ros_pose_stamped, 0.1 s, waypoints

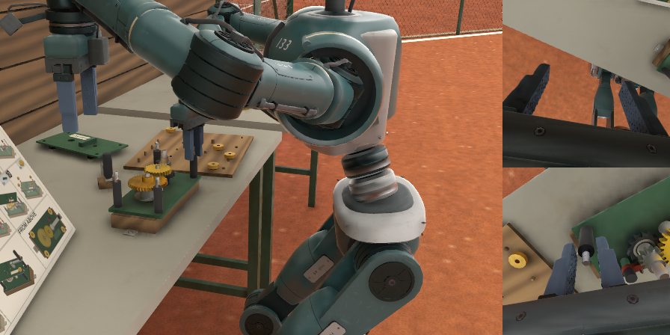R 323 -144 99, 0 -1 -100, 45 89 -1, 24. L 417 322 317, 0 0 -100, 0 -100 0, 80. Base. Camera 118 1154 559, 5 -93 -35, -100 -6 2
right_pose: {position: {x: 0.3231, y: -0.1443, z: 0.0991}, orientation: {x: 0.233, y: 0.972, z: -0.003, w: 0.000}}
right_gripper: {position: 0.0238}
left_pose: {position: {x: 0.4166, y: 0.3219, z: 0.3168}, orientation: {x: 1.000, y: 0.001, z: -0.002, w: 0.001}}
left_gripper: {position: 0.0800}
base: {forward: 0.0000, left: 0.0000, turn_left: 0.000}

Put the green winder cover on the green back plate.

right_pose: {position: {x: 0.3280, y: -0.1428, z: 0.1597}, orientation: {x: 0.237, y: 0.972, z: -0.003, w: -0.001}}
right_gripper: {position: 0.0307}
left_pose: {position: {x: 0.4164, y: 0.3221, z: 0.3165}, orientation: {x: 1.000, y: 0.001, z: 0.000, w: 0.001}}
base: {forward: 0.0003, left: 0.0002, turn_left: 0.001}
